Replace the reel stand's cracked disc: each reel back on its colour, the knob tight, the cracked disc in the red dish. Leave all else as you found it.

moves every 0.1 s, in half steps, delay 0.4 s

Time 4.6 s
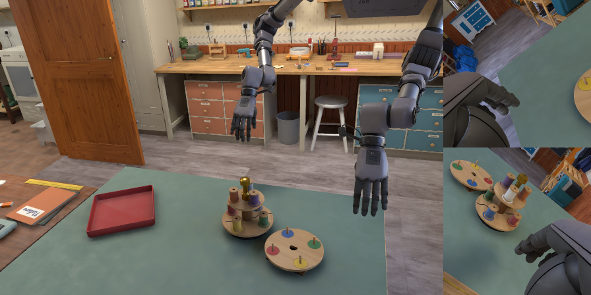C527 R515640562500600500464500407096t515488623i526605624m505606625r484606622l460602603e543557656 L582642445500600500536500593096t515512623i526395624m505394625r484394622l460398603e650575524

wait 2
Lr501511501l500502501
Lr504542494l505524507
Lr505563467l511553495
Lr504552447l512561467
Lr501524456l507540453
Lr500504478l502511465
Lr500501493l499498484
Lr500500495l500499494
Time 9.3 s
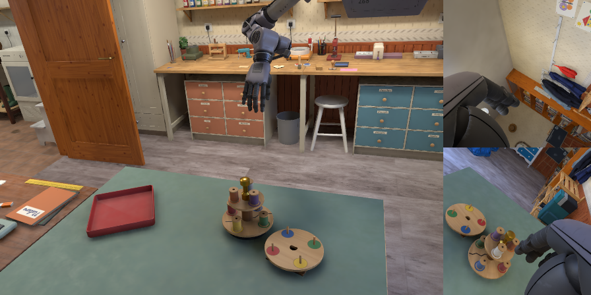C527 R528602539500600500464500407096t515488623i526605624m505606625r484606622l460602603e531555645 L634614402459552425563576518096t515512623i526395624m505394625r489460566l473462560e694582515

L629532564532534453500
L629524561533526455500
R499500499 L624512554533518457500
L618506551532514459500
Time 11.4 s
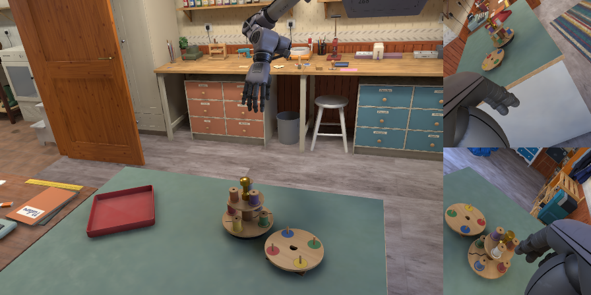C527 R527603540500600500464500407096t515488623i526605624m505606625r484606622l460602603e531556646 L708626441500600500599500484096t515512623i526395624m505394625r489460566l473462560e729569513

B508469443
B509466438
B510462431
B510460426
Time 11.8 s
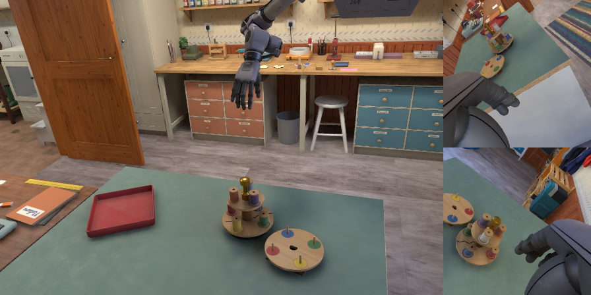C527 R514603553500600500455500411096t515488623i526605624m505606625r484606622l460602603e528556660 L684626436500600500597500474096t515512623i526395624m505394625r489460566l473462560e710569504

B510458423
B511456421
B511456421
B510458423
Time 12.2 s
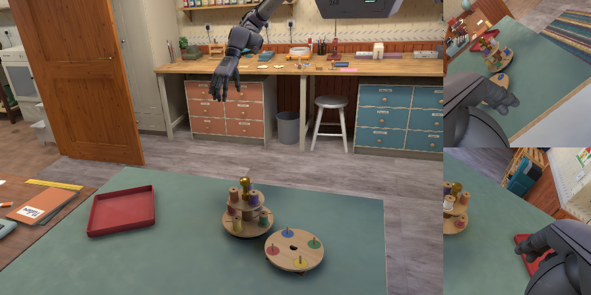C527 R493602581500600500438500422096t515488623i526605624m505606625r484606622l460602603e529556684 L637626433500600500590500456096t515512623i526395624m505394625r489460566l473462560e675569494

B510459425
B510461429
B509464434
B508467440
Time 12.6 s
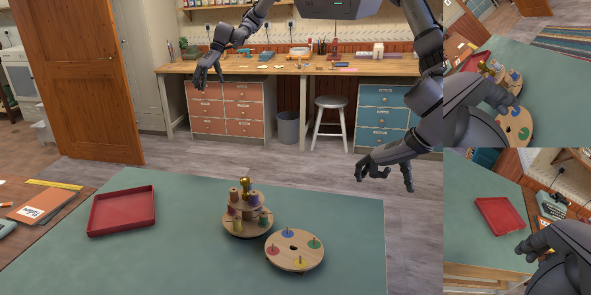C527 R476602620500600500421500439096t515488623i526605624m505606625r484606622l460602603e535556712 L580626442500600500576500435096t515512623i526395624m505394625r489460566l473462560e632569493

B507472448
B507476456
B506481465
B504487476
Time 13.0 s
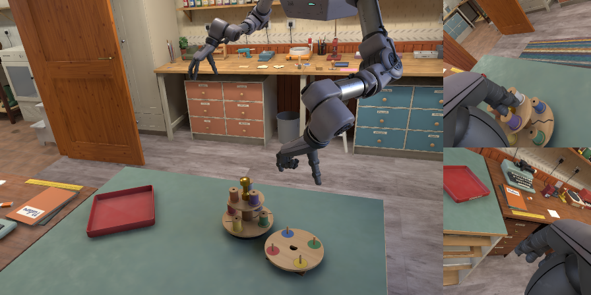C527 R470602658500600500410500457096t515488623i526605624m505606625r484606622l460602603e546556734 L533626462500600500561500421096t515512623i526395624m505394625r489460566l473462560e596569500

B502493486
hold
hold
hold
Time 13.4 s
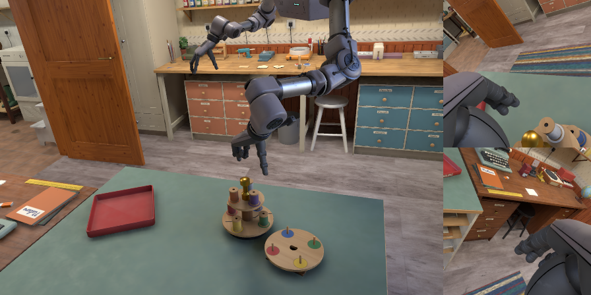C527 R470602679500600500405500468096t515488623i526605624m505606625r484606622l460602603e553556743 L510626477500600500551500414096t515512623i526395624m505394625r489460566l473462560e580569505

hold
hold
R500502500 L500502500
R500512500e500512500 L500512500e500512500
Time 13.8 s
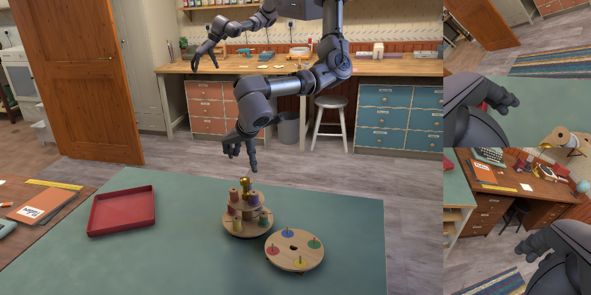C527 R470603683500600500405500470096t515488623i526605624m505606625r484606622l460602603e555556745 L506626480500600500549500413096t515512623i526395624m505394625r489460566l473462560e576569507

R500530500e499526501 L500528500e500530500
R500544500e504548496 L500544500e499542501
R500552500e512566484 L500552500e497546503
R500550500e511562485 L500548500e497544503
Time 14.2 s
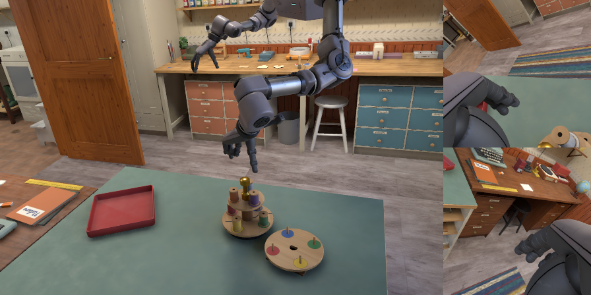C527 R470603683500600500405500470096t515488623i526605624m505606625r484606622l460602603e555557745 L506627480500600500549500413096t515512623i526395624m505394625r489460566l473462560e576570507

R500542500e503546497 L500540500e500540500
R500536500e496534504 L499538501e501540499
R500526500e485512519 L500528500e504538496
R500514500e487500518 Le504522496
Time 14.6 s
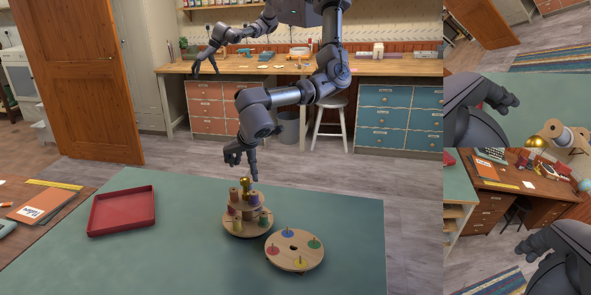C527 R470612683500600500405500470096t515488623i526605624m505606625r484606622l460602603e557566743 L505635480500600500549500413096t515512623i526395624m505394625r489460566l473462560e576577507

R500502500 L500502500
hold
L500502500
hold
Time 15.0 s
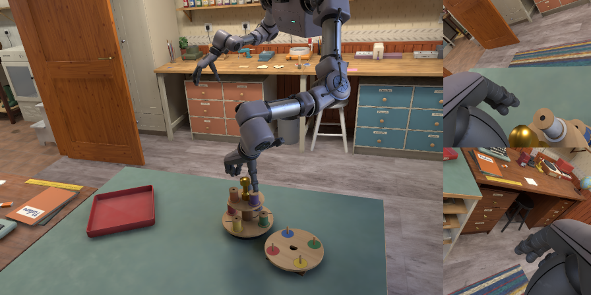C527 R470620683500600500405500470096t515488623i526605624m505606625r484606622l460602603e555573745 L506644480500600500549500413096t515512623i526395624m505394625r489460566l473462560e576587507

L501498501t500498501i500501501m500502500
L513492515500508500500t500495501i500505501m500505500
L525484531500516500500t500492501i499508501m500508500
L540474548500524500500t500490501i499509500m500510500
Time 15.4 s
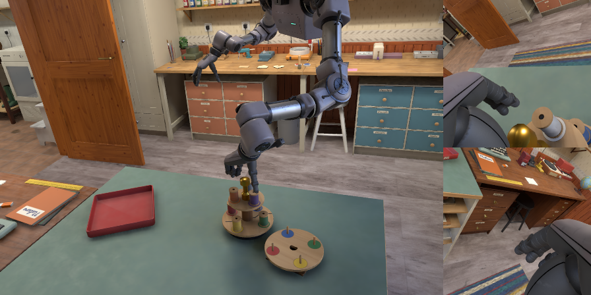C527 R470620683500600500405500470096t515488623i526605624m505606625r484606622l460602603e555573745 L505644480500600500549500413096t515512623i526395624m505394625r489460566l473462560e576587507

L548466557500530500500t500490500i500506499m500511500
L543470553500530500500t500489500m500511500
L532478542499524499500t500489500i500504499m500511500
L511488524490506496500t500489500i499507499m500511500
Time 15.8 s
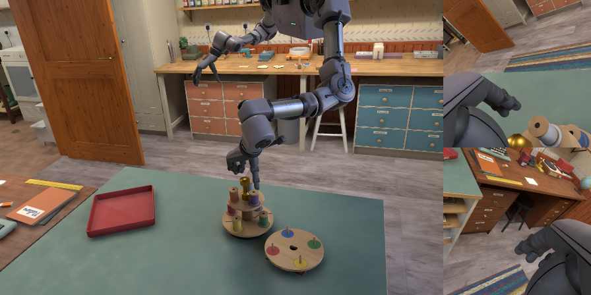C527 R470620683500600500405500470096t515488623i526605624m505606625r484606622l460602603e555573745 L509641484500600499542499409089t515506624i525404627m505400625r489460566l473462560e584587506

L492496500483486492500t500495500i499509500m500506500
L474496481483476492500t500496500i499510500m500505500
L462488465489476498500t500497500i499505500m500504500
L458474451504480504500i500505500
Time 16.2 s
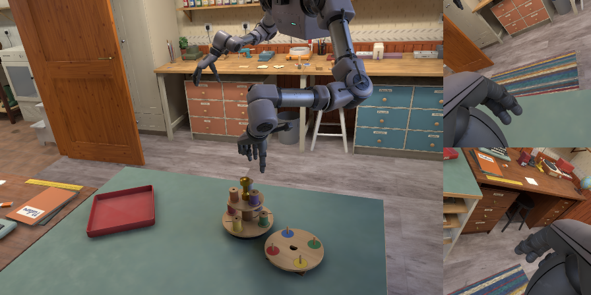C527 R470620683500600500405500470096t515488623i526605624m505606625r484606622l460602603e555573745 L517635495500600497524497403066t515492624i524410626m505414625r489460566l473462560e593586505

L459464447516482509500t499500500i500501500m500501500
L467466453516484509500t500491499i500506499m500505499r500500499l500500499
L476474467513490506500t500499500i500501500m500501500r500499500l500500501
L489486485507496504500t500496500i500502500m500502500r500499500l500499500
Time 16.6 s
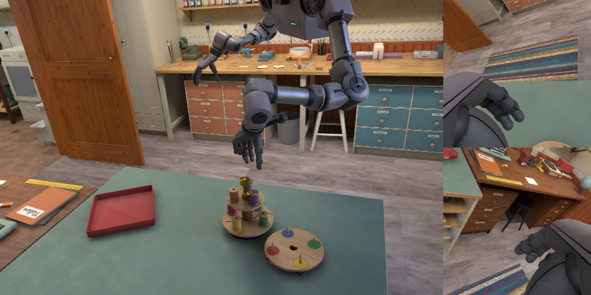C527 R470620683500600500405500470096t515488623i526605624m505606625r484606622l460602603e555573745 L513634491505599487537486408052t515487624i523420626m505420625r489460566l473462560e588588507

Lt500502500i500498500m500498500r500500501l500500501
L501500499i500499500
Lt500502500
L500504500
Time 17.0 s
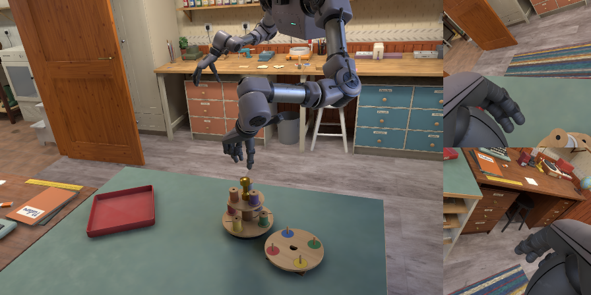C527 R470620683500600500405500470096t515488623i526605624m505606625r484606622l460602603e555573745 L505626481500600499548499412044t515482624i523424625m505424625r489460566l473462560e581582501

L501518501
L504532501l500500499
L504540501
L503542500
